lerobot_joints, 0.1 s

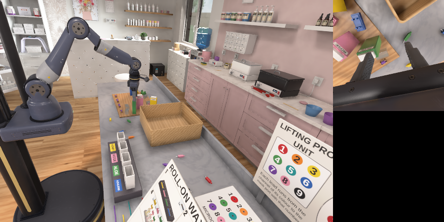R joints -4 43 75 0 62 23, 569 36 160, 0 0 -100, -33 -94 0, 64. Torso joints 581. Base. Camera 348 -1033 645, 35 81 -47, 93 -36 7
{"j1.pos": -3.9, "j2.pos": 43.4, "j3.pos": 75.1, "j4.pos": 0.1, "j5.pos": 61.5, "j6.pos": 23.3, "grip.pos": 58, "t1.pos": 580.6, "forward.pos": 0.0, "left.pos": 0.0, "turn_left.pos": 0.0}

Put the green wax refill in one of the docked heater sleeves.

{"j1.pos": -4.0, "j2.pos": 43.4, "j3.pos": 75.1, "j4.pos": 0.1, "j5.pos": 61.5, "j6.pos": 23.4, "grip.pos": 58, "t1.pos": 580.6, "forward.pos": 2.2, "left.pos": 18.6, "turn_left.pos": 0.0}
